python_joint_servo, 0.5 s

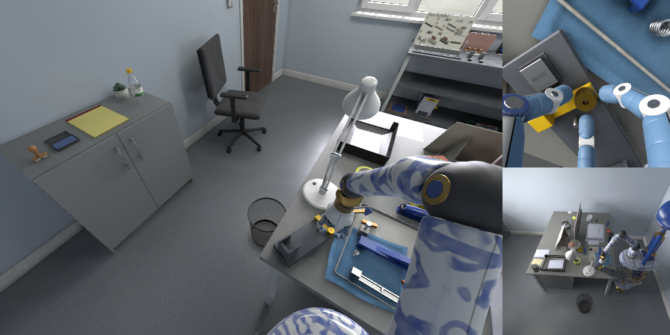R joints -7 38 15 107 -16 37 -151, 485 143 50, 0 -1 -100, -100 -6 0, 33, tips 0 -25 146, 21 12 147, -21 13 146. Torso joints 478. Base. Head 31 46. Camera 9 193 764, 59 36 -72, 52 -85 0
arm.servo_j([-0.127, 0.670, 0.259, 1.871, -0.288, 0.646, -2.638])
arm.gripper.move(0.033)
arm.move_thumb(0.000, -0.025, 0.146)
arm.move_index(0.021, 0.012, 0.147)
arm.move_middle(-0.021, 0.013, 0.146)
torso.move(0.478)
base.move(0.000, 0.000, 0.000)
head.move(0.550, 0.799)

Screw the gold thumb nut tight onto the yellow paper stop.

arm.servo_j([-0.131, 0.687, 0.255, 1.866, -0.293, 0.634, -2.632])
arm.gripper.move(0.005)
arm.move_thumb(0.000, -0.012, 0.142)
arm.move_index(0.005, 0.003, 0.140)
arm.move_middle(-0.006, 0.004, 0.140)
